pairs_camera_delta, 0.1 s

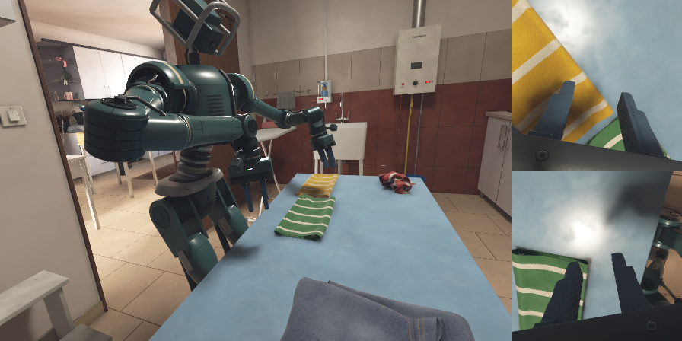R 7 93 675, 20 96 21, -98 18 10, 31. L 295 -22 1014, 35 93 12, 25 3 -97, 44. Base. Camera 1172, -8 -96 -25

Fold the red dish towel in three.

R: position x=+0 y=-1 z=+0 | L: position x=+32 y=-3 z=+2 rotation rx=+1.6 ry=+7.3 rz=-1.4 | base forward=+0 left=+0 turn_left=+0.0
